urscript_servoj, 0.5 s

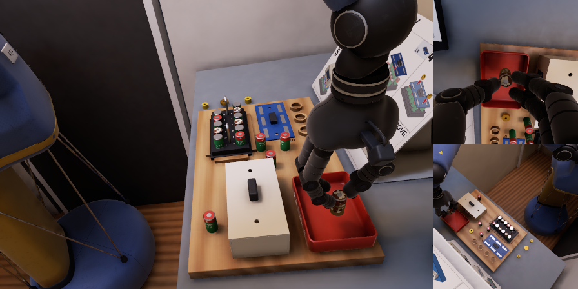R joints -9 120 -11 92 -67 30 -54, 563 -835 134, 0 2 -100, -88 48 1, 15, tips 0 -20 177, 15 18 178, -15 16 178. Torso joints 539. Base. Camera 286 -1038 515, 30 71 -64, 86 -50 -15
servoj([-0.1640, 2.0966, -0.1903, 1.5972, -1.1734, 0.5165, -0.9436])
rq_move(230)
set_thumb([0.000, -0.020, 0.177])
set_index([0.015, 0.018, 0.178])
set_middle([-0.015, 0.016, 0.178])
set_torso([0.539])
set_base([0.000, 0.000, 0.0000])

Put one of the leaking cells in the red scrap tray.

servoj([-0.1670, 2.0964, -0.1993, 1.5804, -1.1693, 0.5060, -0.9509])
rq_move(255)
set_thumb([0.000, -0.018, 0.176])
set_index([0.015, 0.014, 0.177])
set_base([0.000, 0.000, -0.0002])
